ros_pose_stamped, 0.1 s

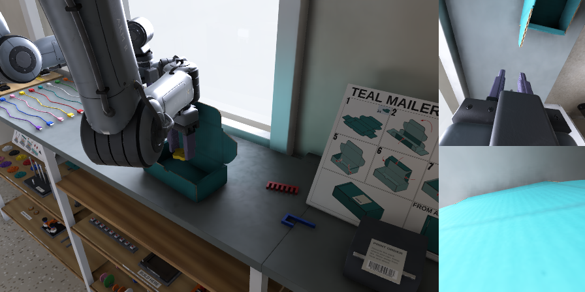R 378 -28 89, 0 -1 -100, -7 -100 1, 50. L 451 181 140, 0 0 -100, -100 6 0, 30. Base. Camera -153 -593 565, 66 54 -52, 63 -78 -2
right_pose: {position: {x: 0.3781, y: -0.0275, z: 0.0892}, orientation: {x: 0.999, y: -0.034, z: -0.001, w: 0.006}}
right_gripper: {position: 0.0500}
left_pose: {position: {x: 0.4508, y: 0.1808, z: 0.1400}, orientation: {x: -0.686, y: 0.727, z: 0.001, w: 0.002}}
left_gripper: {position: 0.0299}
base: {forward: 0.0000, left: 0.0000, turn_left: 0.000}

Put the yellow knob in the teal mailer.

right_pose: {position: {x: 0.3812, y: 0.0141, z: 0.0872}, orientation: {x: 0.999, y: -0.033, z: 0.000, w: 0.004}}
right_gripper: {position: 0.0427}
left_pose: {position: {x: 0.4510, y: 0.1809, z: 0.1401}, orientation: {x: -0.686, y: 0.727, z: 0.000, w: 0.002}}
